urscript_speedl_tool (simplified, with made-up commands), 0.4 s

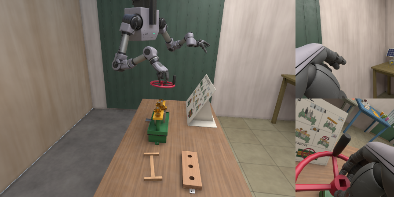R 102 337 1209, 0 100 1, 79 0 -61, 24, tips 15 27 124, 22 67 126, 5 65 125, -12 43 55, -28 40 51. L 604 179 1862, 76 65 5, -37 50 -78, 96, tips 15 12 123, 26 -105 124, 5 -106 125, -16 -106 122, -40 -102 103. Base. Camera 1429, 0 36 93, 100 0 0

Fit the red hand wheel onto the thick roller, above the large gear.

right: speedl(in_tool([-0.074, 0.055, -0.085, 0.00, -0.01, 0.71]), a=5)
right: rq_move(230)
right: set_thumb([0.000, 0.000, 0.000])
right: set_index([0.000, 0.000, 0.000])
right: set_middle([0.000, 0.000, 0.000])
right: set_ring([0.000, 0.000, 0.000])
right: set_little([0.000, 0.000, 0.000])
left: speedl(in_tool([0.000, 0.000, 0.000, 0.00, 0.00, 0.00]), a=5)
left: rq_move(0)
left: set_thumb([0.000, 0.000, 0.000])
left: set_index([0.000, 0.000, 0.000])
left: set_middle([0.000, 0.000, 0.000])
left: set_ring([0.000, 0.000, 0.000])
left: set_little([0.000, 0.000, 0.000])
set_base([0.000, 0.000, 0.000])
